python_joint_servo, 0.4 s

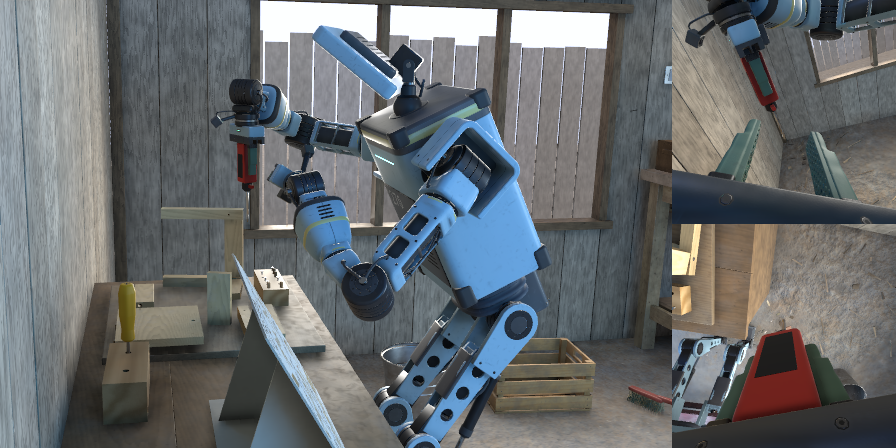R joints 115 56 -64 107 -82 115 -151, 460 -312 1080, -2 -1 -100, 40 -92 0, 42. L joints 66 21 -47 126 70 -44 -42, 395 -95 1082, 10 -99 -8, -85 -5 -52, 46. Torso joints 417. Base. Camera 703 1909 1405, -21 -95 -21, -98 21 2
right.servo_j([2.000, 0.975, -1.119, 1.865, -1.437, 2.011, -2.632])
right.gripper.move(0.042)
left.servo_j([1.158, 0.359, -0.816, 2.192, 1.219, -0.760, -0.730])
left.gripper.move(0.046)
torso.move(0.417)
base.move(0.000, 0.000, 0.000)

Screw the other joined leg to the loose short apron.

right.servo_j([2.002, 0.975, -1.118, 1.865, -1.435, 2.013, -2.631])
right.gripper.move(0.030)
left.servo_j([1.296, 0.357, -1.074, 2.273, 0.872, -0.912, -1.021])
